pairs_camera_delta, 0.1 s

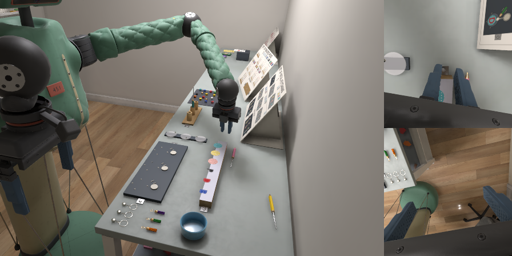R -258 98 494, -5 87 49, -23 46 -86, 110. L 149 7 1214, 6 74 67, 91 24 -35, 21. Base. Camera 1526, 4 -87 -48

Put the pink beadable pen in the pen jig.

R: position x=+0 y=+0 z=+0 rotation rx=+0.0 ry=+0.1 rz=-0.1 | L: position x=+14 y=+28 z=-37 rotation rx=+10.4 ry=-4.0 rz=-7.0 | base forward=+0 left=+0 turn_left=+0.0
